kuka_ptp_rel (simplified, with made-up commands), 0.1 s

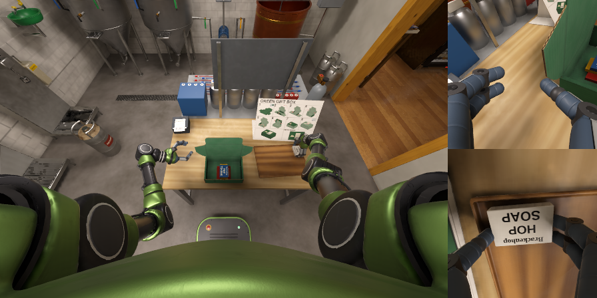R joints 33 36 31 39 -40 117, 614 -518 26, 0 0 -100, -100 -9 0, 70, tips 0 -44 145, 12 43 147, -12 43 146. L joints 25 5 85 55 -110 -14, 548 212 173, 65 -64 -41, -76 -55 -34, 46, tips 0 32 146, 12 -31 147, -12 -31 146. Torso joints 758. Base. Camera 101 -2 947, 50 0 -87, -1 -100 0

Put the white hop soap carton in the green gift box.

R: PTP_REL {A1 -0.12, A2 -3.28, A3 7.65, A4 -1.99, A5 -3.78, A6 2.35}
R: GRIP(54.8)
